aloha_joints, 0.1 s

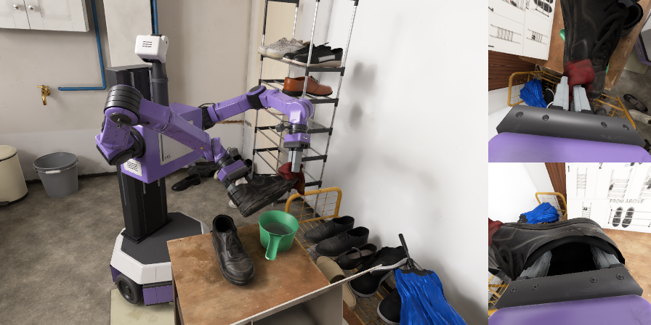R joints 142 20 47 123 -100 -74 -39, 541 -91 753, 84 -10 -53, -15 -99 -4, 75. L joints 120 24 68 68 108 81 -110, 621 63 816, 20 -42 -88, -79 47 -40, 11. Torso joints 419. Base. Camera 951 -834 1277, -46 77 -43, 84 54 6
[2.096, 0.426, 1.185, 1.187, 1.891, 1.405, -1.920, 0.12, 2.471, 0.352, 0.814, 2.143, -1.749, -1.285, -0.688, 0.80, 0.419, 0.000, 0.000, 0.000]

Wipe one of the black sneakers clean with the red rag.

[2.074, 0.262, 1.220, 1.118, 1.889, 1.368, -1.803, 0.07, 2.474, 0.336, 0.803, 2.163, -1.817, -1.315, -0.611, 1.00, 0.419, 0.000, 0.000, 0.000]
